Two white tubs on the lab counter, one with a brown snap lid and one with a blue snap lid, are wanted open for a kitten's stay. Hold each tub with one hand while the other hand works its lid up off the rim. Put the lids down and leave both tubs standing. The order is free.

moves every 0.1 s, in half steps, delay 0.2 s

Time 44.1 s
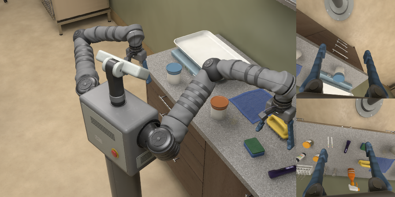C540 R603778521500600500432500573124e550737582 L467802661500600500420500560124e396761698

hold
R498498495495502502500 L502500501500498500500
R494494489488506504500 L503502503500496500500
R486484475472512511500 L505502509498490499500
R477474461455520517500 L509504514497484497500
R466464450437530525500 L514506518497474497500
R455454446424536528500 L518508524497466497500
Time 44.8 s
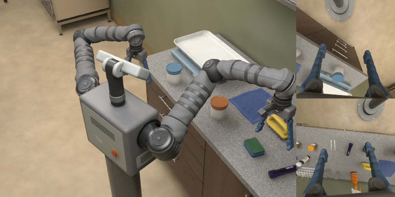C540 R601776518496599489435505576124e551739583 L468802662500600500418500557124e396761698

R444448450417540532500 L521508528495462496500
R437444458414542533500 L524508533496458494500
R430440475413544535500 L525508534494456493500
R425438490415546535500e511604515 L525510534494454493500
R417438508417548536500 L525510534496456494500
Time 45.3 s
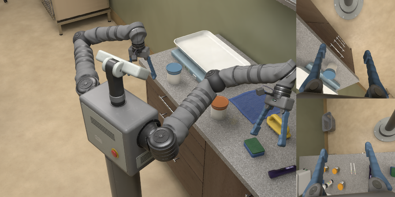C540 R589765508465573442454540579124e554756589 L472804667504600497405505532124e395764698

R410438527421552538500 L525510535496456494500
R403440550423556537500 L525508535496456494500
R399444572426562535500e499606497 L525510534494454493500
R394452596432566531500 L525510534496456494500
R395462615439568525500e501620477 L525510534496456494500
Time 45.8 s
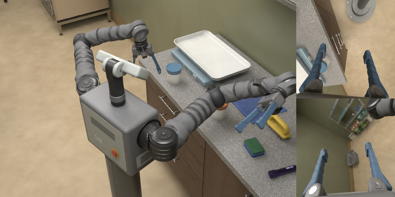C540 R570751513427517434465573558124e556780591 L478806675510599495401510497124e395768699

R398476630447568516500e510640452 L525508535496456494500
R405490639456568508500e520648426 L525510535494454493500
R413506646465566497500e530640402 L525510534496454494500
R422520650473564487500e536622385 L525510534496456494500
R432536652478560479500e543598373 L525508534496456494500
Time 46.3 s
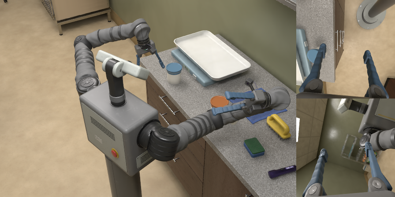C540 R548744540404484478476590537124e556808585 L484808683516599495408513462124e395771699

R440548653485556473482 L525510535494456493500
R449558652490550466500 L525510535496456494500
R456564650494544461500 L525510535496456494500
R464570647499540459500e526506446 L525510535496454494500
R469574645502536458500e522498461 L525510535496454494500
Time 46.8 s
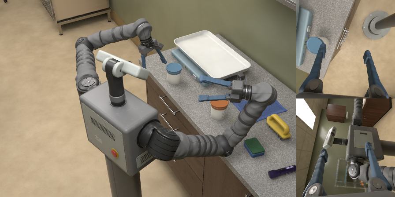C540 R533753574402502520507596527124e563828562 L490810691522598498427515433124e397774700

R473578644504532457500e516496476 L525510535496456494500
R478580644507528455500e511492487 L525508534494456493500
R479580642511526455500 L525510535494456493500
R481582641513524456500 L525510535496454494500
R482584639517522457500 L525510535496454494500
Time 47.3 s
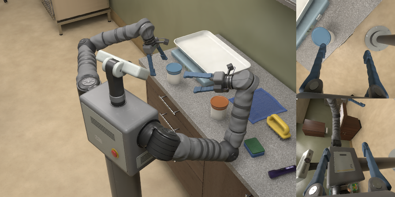C540 R527770607415531543543588522106e567828554 L495812698526597502456514411124e399777700

R485586638518520460500e484510519 L525510535496456494500
R485586638520518460500e473518524 L525510535496456494500
R485586638522518461500e468524528 L525508535496456494500
R488588635526516461500e460532525 L525510535496456494500
R488588635530514462500 L525510535496456494500
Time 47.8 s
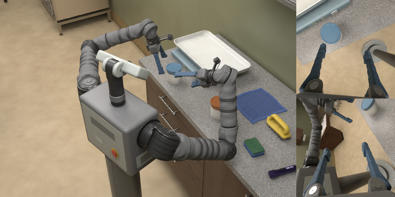C540 R524790639435549559571567522106e565829557 L501815706528596508490511401124e403780701

R491590634532510463500 L525510535496456494500
R491590632535508466500 L525508535496454494500
R492592630538506468500e443550508 L523510535494454493500
R490594629541504471500e434554504 L523510535494456493500
R493596628543504472500e424556509 L523510535496456494500
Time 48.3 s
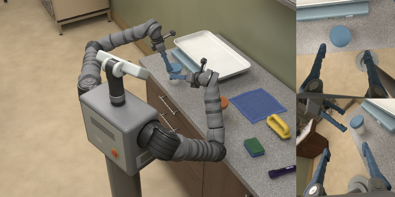C540 R522811669454549574587540527106e555837562 L507817714529595514525507404124e408782701

R491596627543502474500e412554517 L524510533496458494500
R492592619540504475500 L521508530498462495500
R492582609535504475500 L517506524498470495500
R492564585528506479500 L512504518499478497500
R494544560519506484500 L508504512499484497500
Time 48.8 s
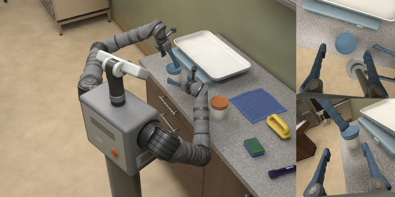C540 R520832697464533587593512534106e538848565 L512819722527594520555501417124e414784701

R497524535512504492500 L504502506
hold
hold
hold
hold
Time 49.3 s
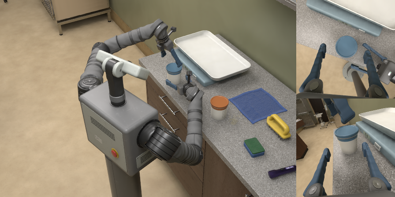C540 R519840707469526591595500533106e530851569 L513819724527594521563500422124e417785701

hold
R497502512500502500500 L505508498500500500491
R496508526 L512516498
R490516552500506500500 L517534500
R487520570500508500500e484472547 L518548503
R485524576500510500500e494462549 L515552506
R488522568501510498500e497460546 L510546506
